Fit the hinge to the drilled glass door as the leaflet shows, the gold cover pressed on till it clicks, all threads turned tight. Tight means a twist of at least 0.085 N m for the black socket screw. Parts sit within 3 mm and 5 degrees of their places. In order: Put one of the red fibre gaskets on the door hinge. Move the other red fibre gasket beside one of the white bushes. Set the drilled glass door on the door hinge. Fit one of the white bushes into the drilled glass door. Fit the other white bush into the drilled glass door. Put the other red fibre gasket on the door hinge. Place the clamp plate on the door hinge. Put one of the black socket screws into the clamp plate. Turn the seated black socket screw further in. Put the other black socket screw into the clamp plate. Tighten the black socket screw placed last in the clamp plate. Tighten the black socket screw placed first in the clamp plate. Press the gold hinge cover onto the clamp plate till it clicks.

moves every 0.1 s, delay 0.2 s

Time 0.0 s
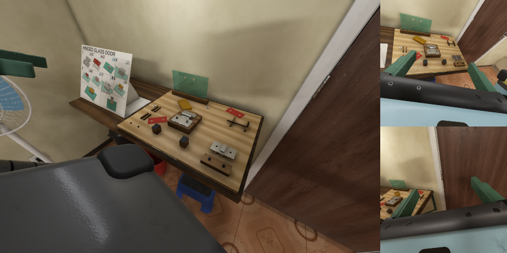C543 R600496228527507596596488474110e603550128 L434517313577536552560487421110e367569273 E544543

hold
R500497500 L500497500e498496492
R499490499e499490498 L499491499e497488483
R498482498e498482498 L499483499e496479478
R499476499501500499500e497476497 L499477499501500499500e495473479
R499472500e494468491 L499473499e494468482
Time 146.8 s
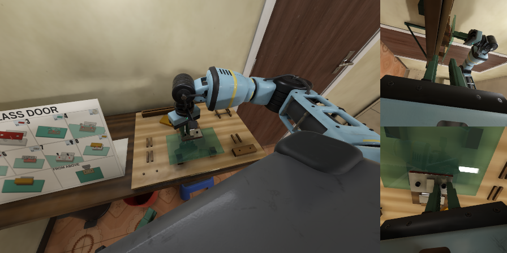C548 R497606338500600500422500437014e574553334 L471617271540499592499400499024e394600170 E473548

R500505500501477500500
R500506500
hold
hold
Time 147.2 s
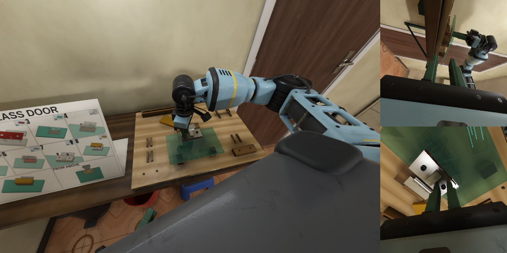C548 R497607338500600501475500403014e574553333 L471617271540499592499400499024e394600170 E473548

hold
R500500500500500500486
hold
hold
hold
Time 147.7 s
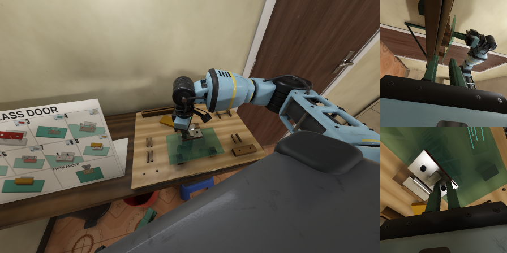C548 R497608338500600501475500403010e574554333 L471617271540499592499400499024e394600170 E473548

R500500500499506500500
R500500500499527500500
R500500500500548500500
R500500500500557500500
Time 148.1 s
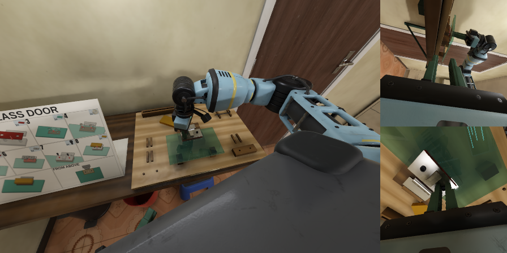C548 R497608338500600500472500404009e574554333 L471617271540499592499400499024e394600170 E473548

R500500500500558500500e499501500
R500500500500558500500
R500500500500559500500
R500500500500559500500
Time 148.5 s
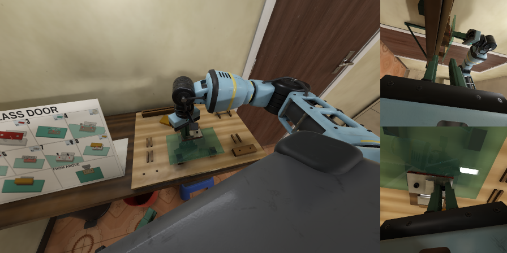C548 R497608338500600500412500452009e574555333 L471617271540499592499400499024e394600170 E473548

R500500501499559500500
R500500501500559501500
R500500501500558500500
R500500500500558500500
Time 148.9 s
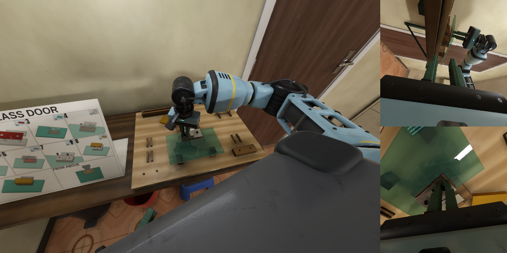C548 R497608338500600500408500538009e574557333 L471617271540499592499400499024e394600170 E473548

R500500500500559500500e501502499
R501500500500559500500
R501500500500559500500
R501500500500559500500
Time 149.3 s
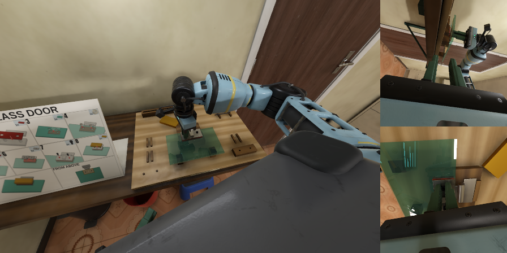C548 R497608338500600500471500596009e573559333 L471617271540499592499400499024e394600170 E473548

R500500500500558500500
R500500500500559500500
R500500500500559500500
R500500500500559500500
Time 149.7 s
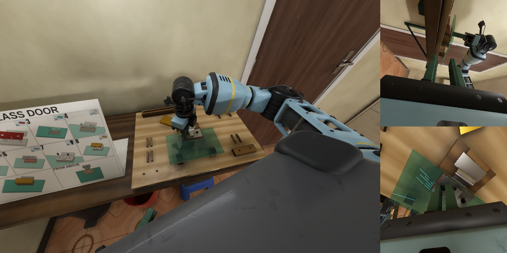C548 R497608338500600500556500583009e573562332 L471618271540499592499400499024e394600170 E473548

R500500500500558501500e501504499
R500500500501558501500
R500501500500559500500
R500501500500559500500
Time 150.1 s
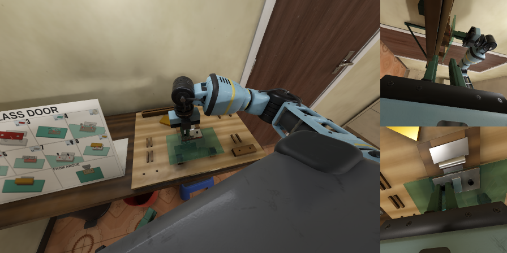C548 R497608338500600500600500509009e573564331 L471618271540499592499400499024e394600170 E473548

R500501500500558501500
R499501500500558501500
R499501500500554500500
R499501500500533501500
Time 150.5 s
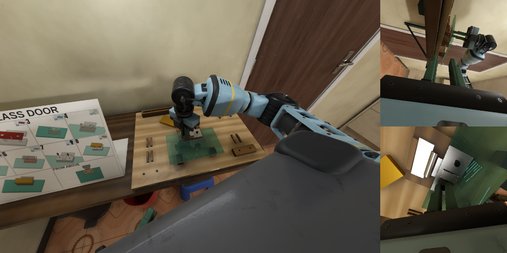C548 R497608338500600500571500429009e572568331 L471618271540499592499400499024e394600170 E473548

R499501500501511501510
R499501500501501500505
R500501500
hold
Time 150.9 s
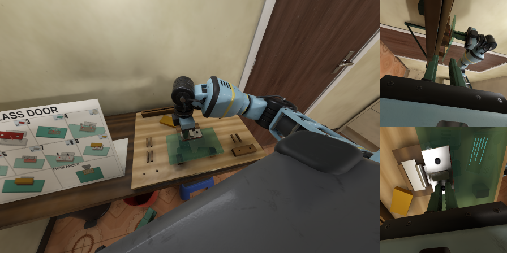C548 R497608338500600500527500404013e572570330 L471618271540499592499400499024e394600170 E473548

R500500500500494501500
R500496500500473500500
R500493500500452500500e502482505
R500494500500443500500e504476506
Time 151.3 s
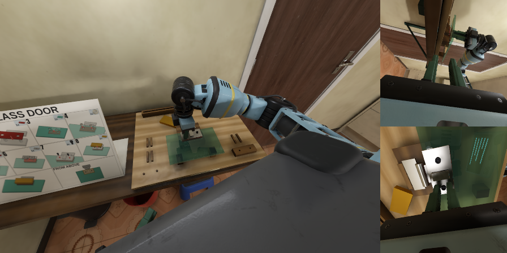C548 R497608338500600500530500405014e572570330 L471618271540499592499400499024e394600170 E473548

R501498501501441500500e504482504
R500500500500441500500
R500500500500441500500
R500500500500441500500
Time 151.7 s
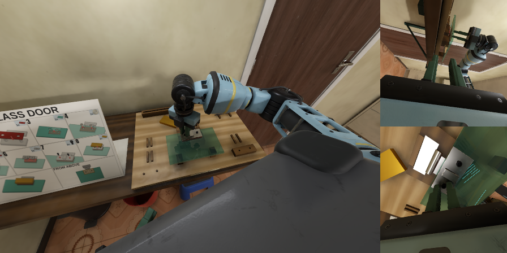C548 R497606338500600500589500455014e573562332 L471618272540499592499400499024e394600170 E473548

R500500500500441500500
R500500500500441500500
R500500500501441500500
R500500500501441500500
